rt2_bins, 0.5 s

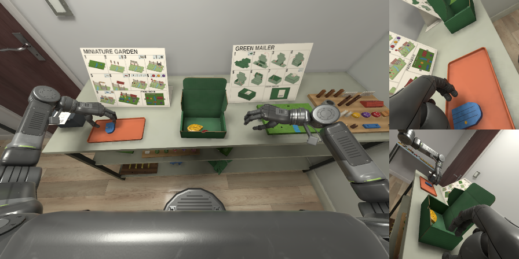R 402 -245 924, 17 47 -87, 30 81 50, 36, tips 14 21 124, 24 73 126, 6 72 125, -10 40 66, -22 39 60. L 464 449 850, -1 0 -100, -42 91 0, 63, tips 15 -8 124, 24 -86 125, 6 -86 125, -10 -40 66, -21 -39 60. Base. Head 0 55. Camera 78 0 1382, 55 0 -84, 0 -100 0

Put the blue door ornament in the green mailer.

0 128 128 128 128 128 128 158 128 128 128 128 128 128 128 128 128 128 128 128 128 128 128 127 127 103 128 128 129 90 128 128 128 128 128 128 128 128 128 128 128 128 128 128 128 128 128 128 128 128
